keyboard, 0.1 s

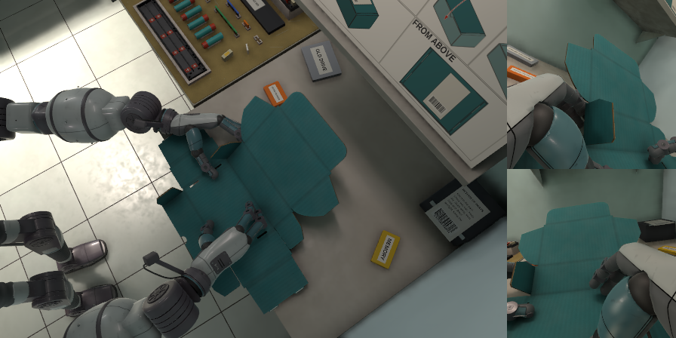R -113 900 198, -2 71 70, 93 -24 27, 87, tips 20 4 153, 30 111 155, 5 112 154. L -118 906 346, 54 39 -75, -84 18 -51, 78, tips 31 -8 154, 29 -106 155, 6 -106 154. Base. Camera 934, -6 94 33, 100 6 0

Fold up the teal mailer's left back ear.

R> d1 f2 k1 j2 x1 L> f1 s1 i1 l1 x9
